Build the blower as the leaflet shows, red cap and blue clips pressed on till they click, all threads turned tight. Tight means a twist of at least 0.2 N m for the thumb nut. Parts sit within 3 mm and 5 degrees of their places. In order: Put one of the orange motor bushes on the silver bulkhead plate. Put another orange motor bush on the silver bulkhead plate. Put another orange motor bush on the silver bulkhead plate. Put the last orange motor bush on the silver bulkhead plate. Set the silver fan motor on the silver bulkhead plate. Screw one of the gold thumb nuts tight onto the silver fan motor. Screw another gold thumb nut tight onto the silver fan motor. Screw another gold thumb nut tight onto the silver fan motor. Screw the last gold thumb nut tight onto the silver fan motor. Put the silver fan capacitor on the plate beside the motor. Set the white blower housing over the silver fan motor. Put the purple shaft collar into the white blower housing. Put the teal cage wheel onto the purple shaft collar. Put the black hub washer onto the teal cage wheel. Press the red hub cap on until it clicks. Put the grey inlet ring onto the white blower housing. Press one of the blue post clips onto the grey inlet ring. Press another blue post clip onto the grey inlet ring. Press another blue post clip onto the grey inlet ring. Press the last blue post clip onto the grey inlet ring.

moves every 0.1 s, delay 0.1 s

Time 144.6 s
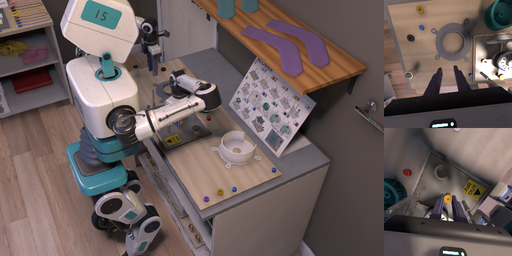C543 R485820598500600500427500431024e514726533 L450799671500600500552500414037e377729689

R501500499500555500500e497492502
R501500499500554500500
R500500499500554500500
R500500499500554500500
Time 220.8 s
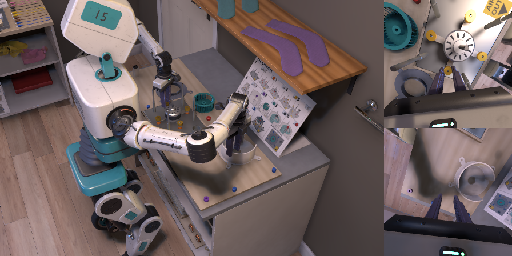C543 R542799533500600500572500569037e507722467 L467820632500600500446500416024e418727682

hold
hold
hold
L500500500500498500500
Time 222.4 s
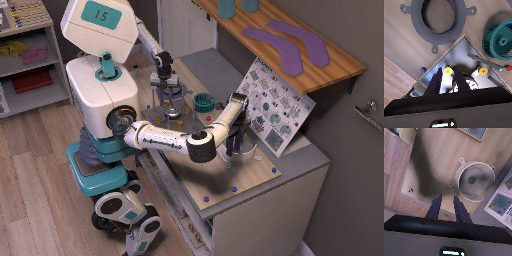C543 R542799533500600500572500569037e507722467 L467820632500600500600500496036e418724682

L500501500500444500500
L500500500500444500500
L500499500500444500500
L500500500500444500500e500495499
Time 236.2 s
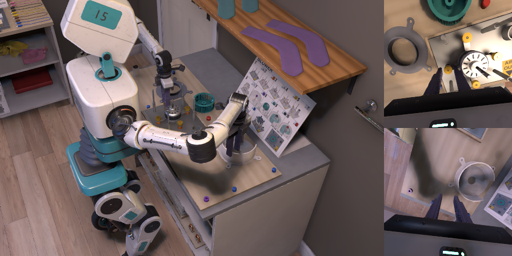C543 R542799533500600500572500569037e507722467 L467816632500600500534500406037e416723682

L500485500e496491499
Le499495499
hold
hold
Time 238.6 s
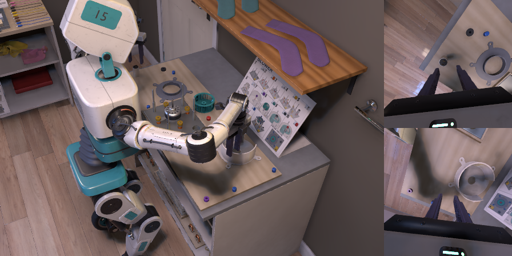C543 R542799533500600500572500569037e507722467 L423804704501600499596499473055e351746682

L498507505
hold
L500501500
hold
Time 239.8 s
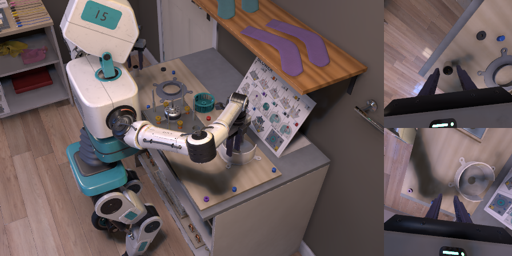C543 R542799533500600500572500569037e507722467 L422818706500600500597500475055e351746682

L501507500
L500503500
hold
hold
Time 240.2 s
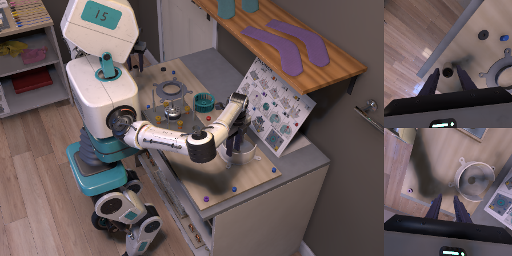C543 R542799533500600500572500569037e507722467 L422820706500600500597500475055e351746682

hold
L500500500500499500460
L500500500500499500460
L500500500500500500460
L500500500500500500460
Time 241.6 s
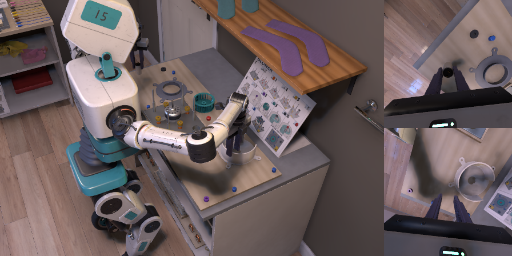C543 R542799533500600500572500569037e507722467 L428810698500600501599500485033e354744683

L529484459499487500500e527480508
L529484459499487500500e530477508
L529483460500487500500e533478507
L528484459500487500500e536478505
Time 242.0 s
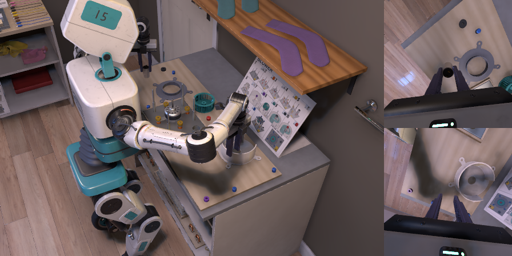C543 R542799533500600500572500569037e507722467 L442802678500600500600500507033e370733688

L529483459499487499500e538476502
L530483459499487499500e539476499
L529483459499487499500e540477496
L529483459499487499500e542476492
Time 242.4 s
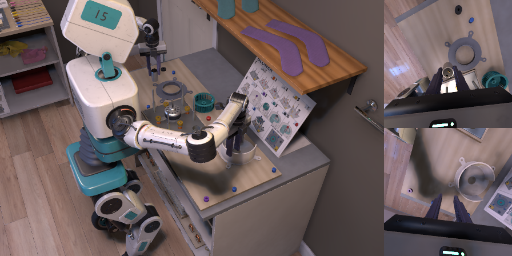C543 R542799533500600500572500569037e507722467 L455795660499600501597500526033e388722688

L530483460499487499500e542477489
L530483460499487499500e543478485
L529483459499487500500e542478481
L529483459500487500500
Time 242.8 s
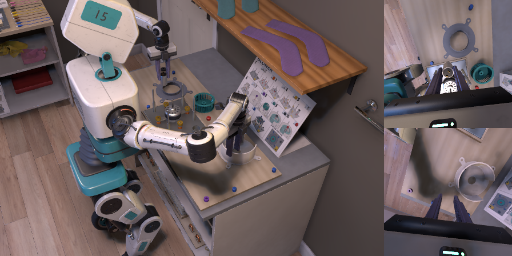C543 R542799533500600500572500569037e507722467 L468787642500600500589500545033e408712681

L529484460500487499500
L529484460500487499500
L529485459499487499500
L530486459499488499500e533485467
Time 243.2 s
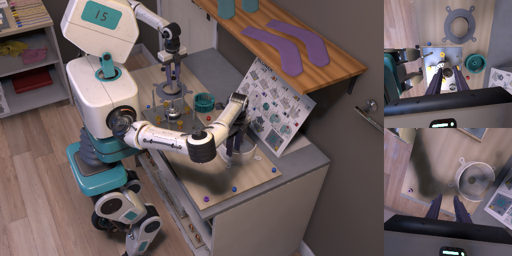C543 R542799533500600500572500569037e507722467 L481780624499600500579500562033e425705669

L530487459500488499500
L529493459500487499500
L528504460500487499500
L525519465499489499500
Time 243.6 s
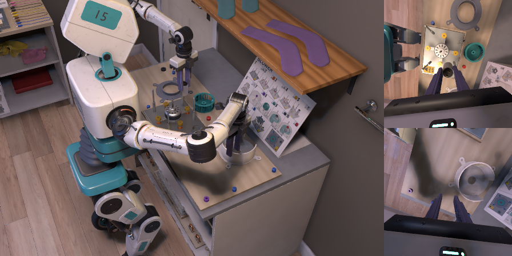C543 R542799533500600500572500569037e507722467 L492776608500600500567500574033e436701657

L519535474499492499500
L515545481500494499500
L512548484500495499500e520519484
L510545487500496500500e517518486
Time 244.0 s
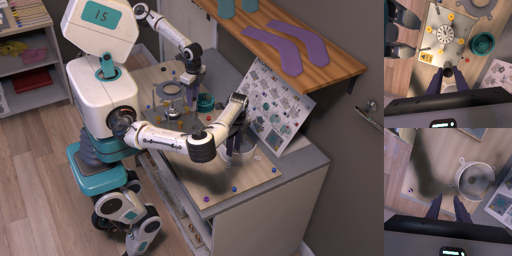C543 R542799533500600500572500569037e507722467 L502792595500600500555500583033e450709644

L507539491500497500500
L504530495499498499500
L502520498
L501511499
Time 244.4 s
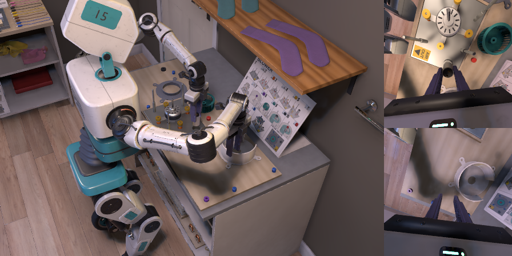C543 R542799533500600500572500569037e507722467 L504808591500600500552500586033e454715641

L500505500
L500502500
hold
hold
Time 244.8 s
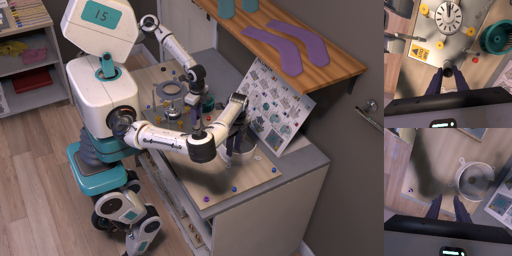C543 R542799533500600500572500569037e507722467 L505810591500600500552500585033e455716641

hold
L500501500500499500500
L500503500
L500504500501499500500
L500505500
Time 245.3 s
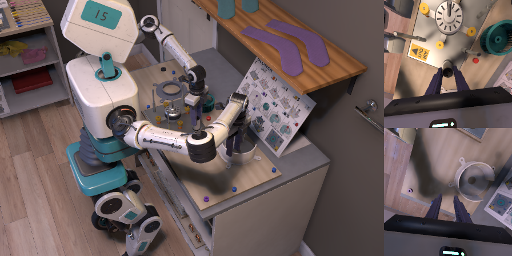C543 R542799533500600500572500569037e507722467 L505811591500600500551500586033e455717641

L500505500
L500505500
L500505500
L500506500
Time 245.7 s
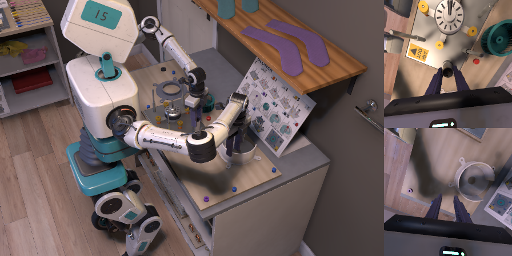C543 R542799533500600500572500569037e507722467 L505813591500600500551500586033e455717640

L500506500
L500505500
L500505500
L500506500
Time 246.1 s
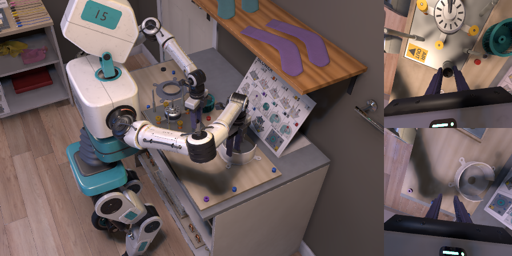C543 R542799533500600500572500569037e507722467 L505816591500600501551499586033e456719640

L500505500
hold
L500501500
hold
hold
R500500500500500500488 L500501500500500500512
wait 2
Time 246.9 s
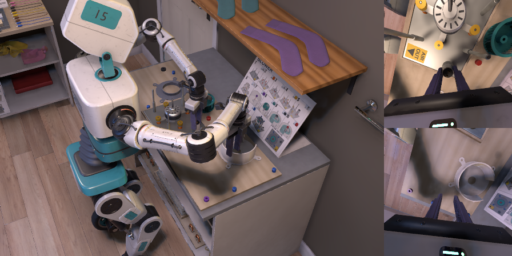C543 R542799533500600500572500569037e507722467 L505817591500600500551500586033e456720640

hold
hold
hold
L500497500
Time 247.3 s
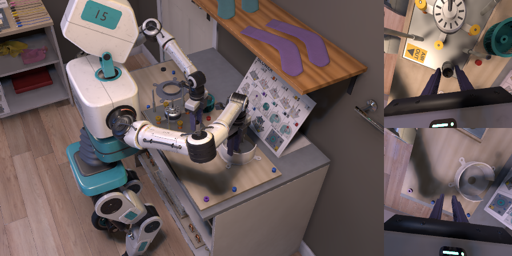C543 R542799533500600500572500569025e507722467 L505817591500600500551500586045e456720640

L500488500
R500499501 L500477500
R499494504 L499464502
R498492510500499500500 L498454504
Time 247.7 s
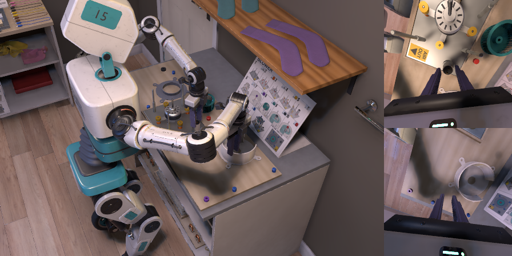C543 R542798533500600500572500569025e507721467 L505807591500600500551499586045e454715641

R495501521 L495449509
R493512529500499500500 L492451516e481475512
R494518528500498500500 L486462528e476479521
R495518522 L480475538e472486530
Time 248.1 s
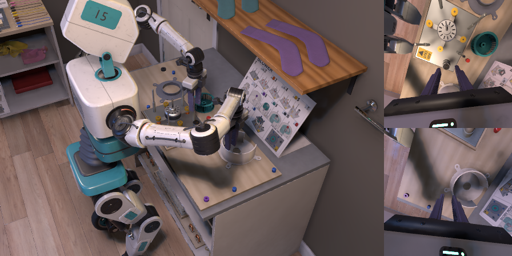C543 R539801544500600500570500571025e511720476 L501787599501600500551499586045e445705648

R497516514 L477489544e469493536
R499512507 L475497548e468498537
R500507502 L474500549e466502536
R500503500 L474501549e464504533
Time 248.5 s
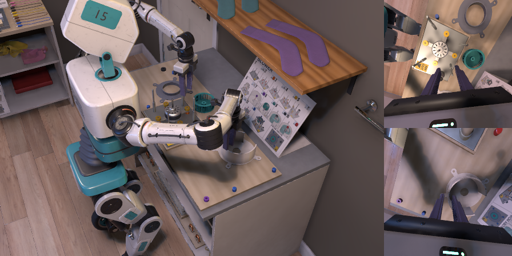C543 R538807548500600500570500571025e513721480 L490784619501600500551500586045e431703664

L475501549e462506531
L475501549e462508528
L475503549e462510525
L474507548e462512522
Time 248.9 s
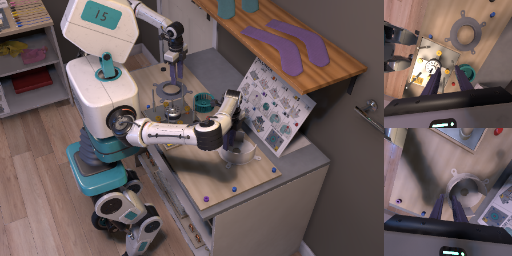C543 R538807548500600500570500571025e513722479 L480785638501600500551500586045e418706674

L475511548e463515520
L476514548e464518518
L475515547e465520515
L476515545e466520512
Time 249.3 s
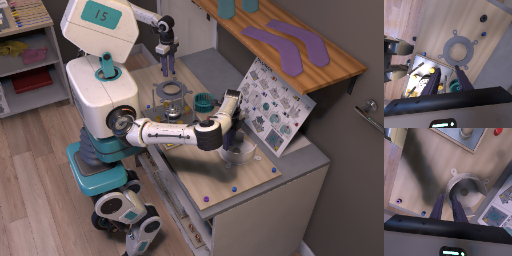C543 R538807548500600500570500571025e513722479 L468791661501600500551500586045e396715685

L479514540e472516508
L484513532
L490513520
L495513510e495514504
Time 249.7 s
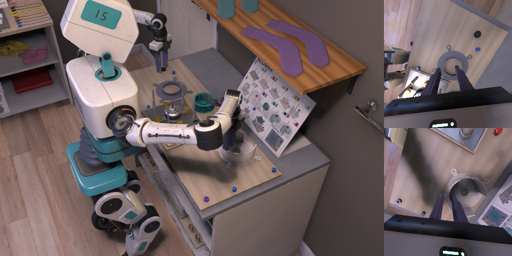C543 R538807548500600500570500571025e513722479 L460797675500600500551500586045e386721688

L498508504
hold
L501500500500500500500
hold
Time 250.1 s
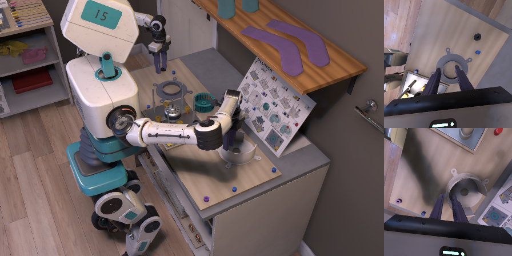C543 R538807548500600500570500571025e513721479 L460799676500600500551500586045e386724688

hold
R500501500 L500500499
R500508501500499500500
R500516501
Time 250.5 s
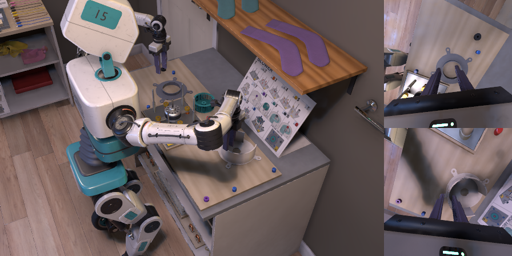C543 R538808548500600500570500572025e513722480 L460799676500600500551500586045e386724688

R500522501
R500523500
R500518500
R500511500
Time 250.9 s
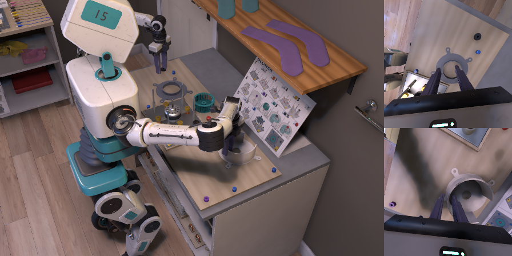C543 R538817548500600500569500572025e515726481 L460799676500600500551500586045e386724688

R500506501
hold
R500501500
hold
hold
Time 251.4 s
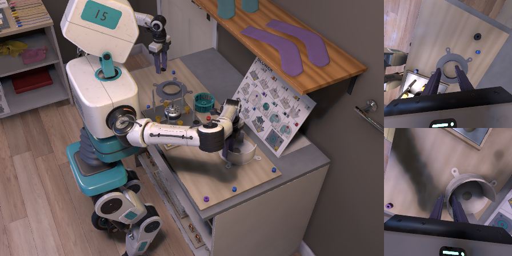C543 R538819548500600500569500572025e515726481 L460799676500600500551500586045e386724688

hold
R500499500500500500475
hold
R500500500
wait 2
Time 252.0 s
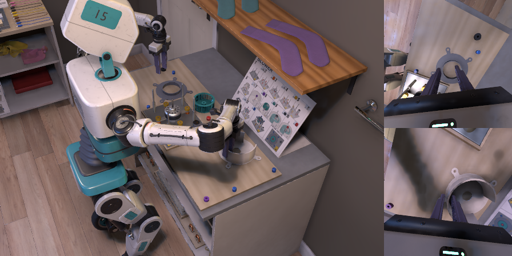C543 R538819548500600500569500572004e515726481 L460799676500600500551500586045e386724688

hold
R500495500500499500500
R499486501500498500500
R497476505500495500500
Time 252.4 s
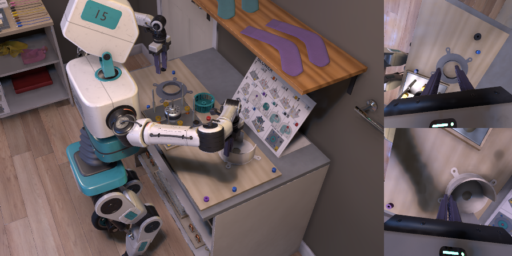C543 R538817548500600500569500572004e515725481 L460799676500600500551500586045e386724688

R494468510500490500500
R492465514500485499500e497483506
R491466517501482499500e497482509
R490467517500482500500e498486510
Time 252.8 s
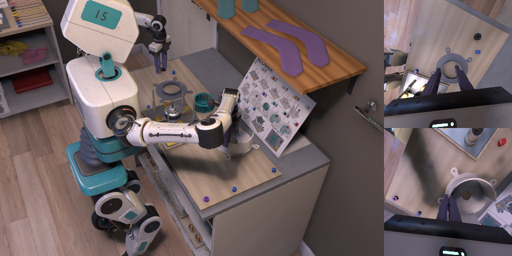C543 R535804553500600500555500583004e514719483 L460799676500600500551500586045e386724688

R490468517500482500500e499488511 L500500500
R490468517500481500500
R490468517501481500500
R489468517501482500500
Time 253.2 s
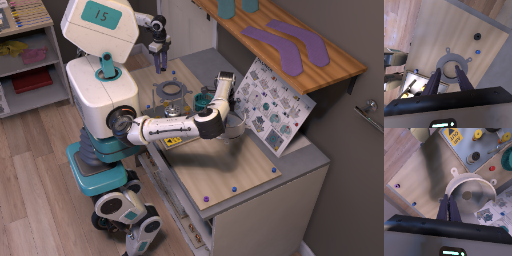C543 R531790560500600499529500596004e513714488 L460799676500600500551500586045e386724688

R490469517500482500500
R490473517500481500500
R490480518500481500500
R490487517501482500500
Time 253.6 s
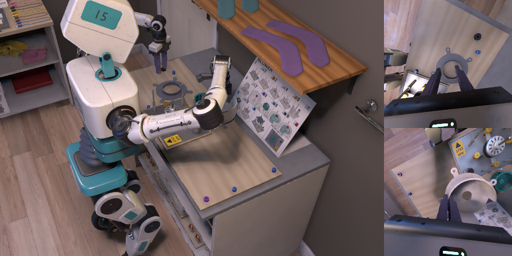C543 R526777568500600500501500600004e513709495 L460799676500600500551500586045e386724688

R489492517501482500500
R489496517500481500500
R490499517500481500500
R490500517501482500500
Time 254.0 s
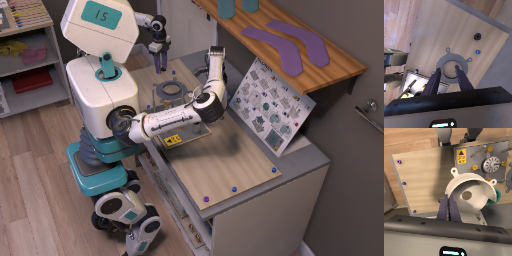C543 R522774575500600499472501596004e513709502 L460799676500600500551500586045e386724688

R490500517501482500500e500498514
R490499517501482500500
R490499517501482500500
R490500517501481500500
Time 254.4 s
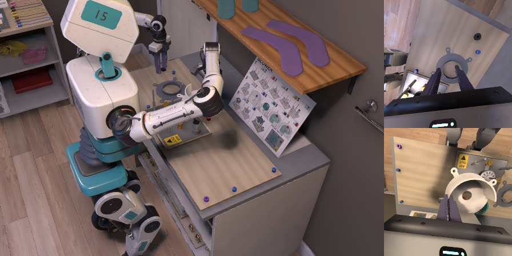C543 R518774582500600500450500587004e513708507 L460799676500600500551500586045e386724688

R490500517500481500500
R489500517500482500500
R489499517501482500500
R490499517501481501500
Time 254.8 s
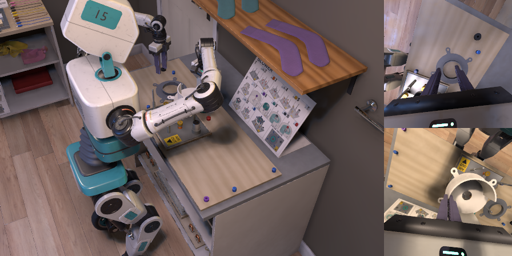C543 R513774590500600500425501566004e513710516 L460799676500600500551500586045e386724688

R490500517501481501500
R489500517500482500500
R489499517500482500500
R490500517500481500500
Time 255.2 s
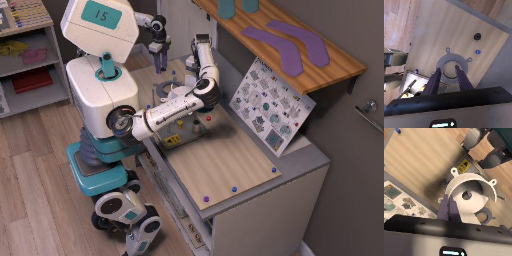C543 R508774597500600500409500542004e512711524 L460799676500600500551500586045e386724688

R490500516501481500500
R490499517501482500500
R489499517501482500500
R489500517500481500500
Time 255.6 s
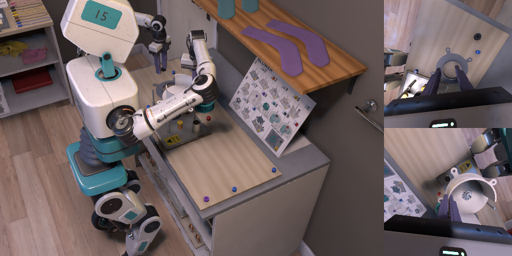C543 R504774605500600500401500515004e510712531 L460799676500600500551500586045e386724688

R490500517500481500500
R490500517500482500500
R490500517500482500500
R489499517500481501500
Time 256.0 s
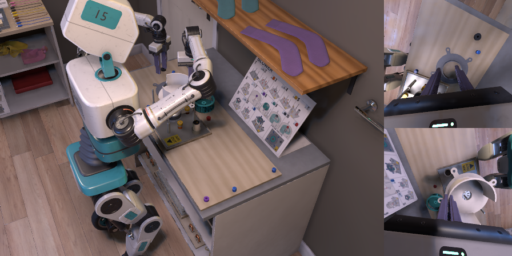C543 R499774612500600500401500486004e507714539 L460799676500600500551500586045e386724688

R489499517501481501500
R490500516501482500500
R490500516500482500500
R489500517500481500500
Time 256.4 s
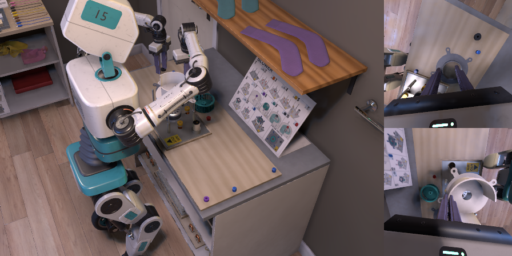C543 R495774619500600500408500462004e505715544 L460799676500600500551500586045e386724688

R489501517500481500500
R491503515500483500500
R492505513500486500500
R494507510501490500500
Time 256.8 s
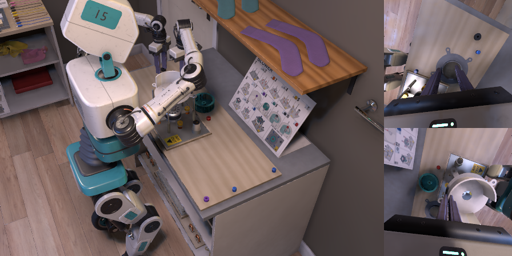C543 R490775626500600500422500437004e500717552 L460799676500600500551500586045e386724688

R496509506501494500500
R498508502500497501500
R499505501
hold
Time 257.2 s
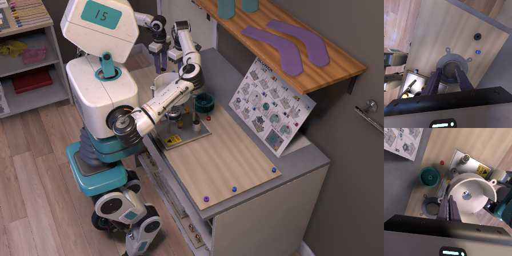C543 R489779629500600500429500429004e499719555 L460799676500600500551500586045e386724688

hold
hold
R500499499499500500500
hold
R500500500
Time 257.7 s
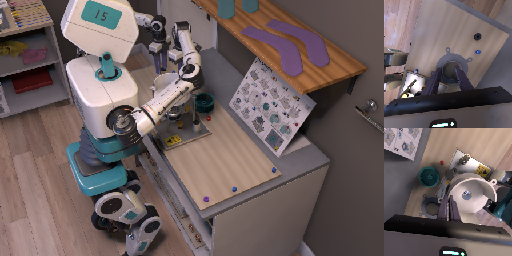C543 R489779629500600500429500429004e499719555 L460799676500600500551500586045e386724688

hold
R500501499500501500500
R500502498500502500500
R500504499500502500500
R500505500
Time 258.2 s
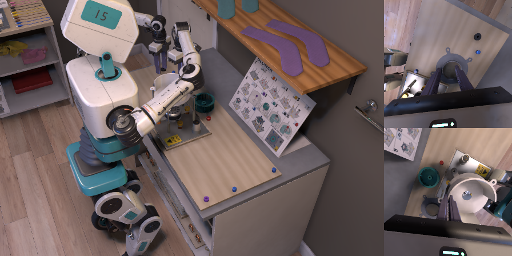C543 R489780628500600500428500431004e500720554 L460799676500600500551500586045e386724688

R500505500
R500505499
R500505499
R500505500
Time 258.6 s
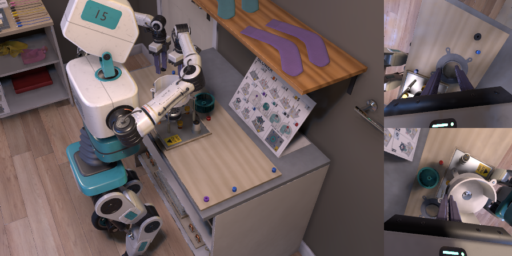C543 R489783628500600500428500431004e500721554 L460799676500600500551500586045e386724688

R500505500
R500505500
R500505500
R500506500e500500499
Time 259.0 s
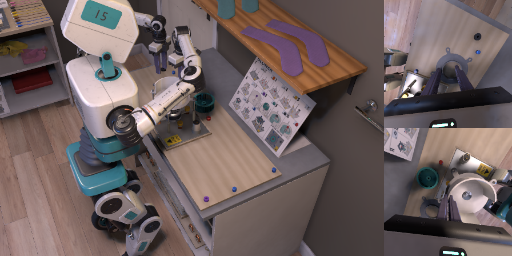C543 R489785628500600500428500431004e501722554 L460799676500600500551500586045e386724688

R500506500
R500504499
R500505500
R500505500
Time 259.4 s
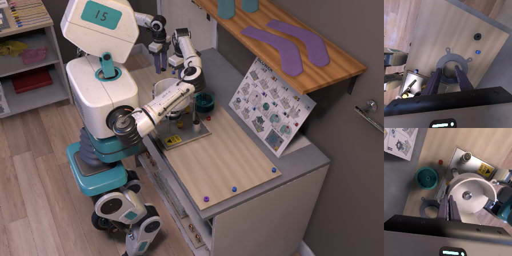C543 R489787628500600500428500431004e501723554 L460799676500600500551500586045e386724688

R500505500
R500505500
R500505500
R499505499
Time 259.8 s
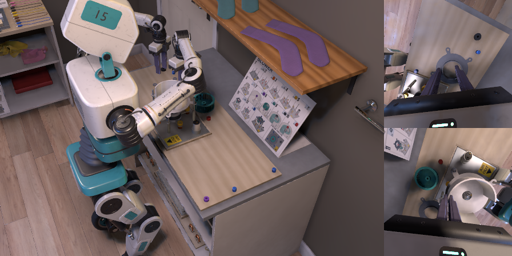C543 R489790629500600500428500431004e501724554 L460799676500600500551500586045e386724688

R499506499
R500506500
R500505500
R500505500
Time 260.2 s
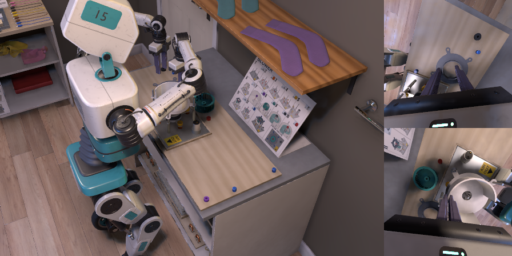C543 R489792628500600500428500431004e502725554 L460799676500600500551500586045e386724688

R500505500
R500505500
R500505500
R500505500
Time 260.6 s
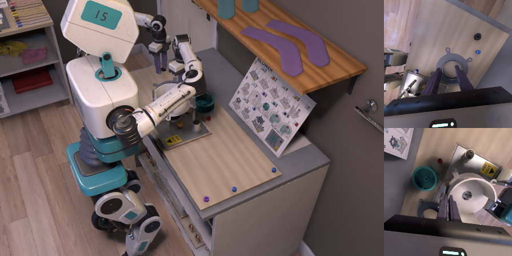C543 R489795628500600500428500431004e502726554 L460799676500600500551500586045e386724688

R500505500
R499505500
R499505500
R500505500
